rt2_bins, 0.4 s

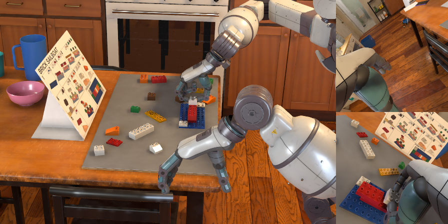R 639 -191 70, 0 1 -100, 100 -1 0, 14, tips 25 35 132, 26 81 135, 9 56 79. L 621 594 229, 0 0 -100, -100 0 0, 119, tips 21 13 152, 30 -130 154, 6 -130 154. Base. Camera 632 1672 969, 5 -89 -45, -100 -6 1

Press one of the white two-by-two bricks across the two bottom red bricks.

0 128 128 115 127 127 130 255 128 128 128 128 128 128 128 128 128 128 128 128 128 128 128 0 128 128 128 128 128 128 128 128 128 128 128 128
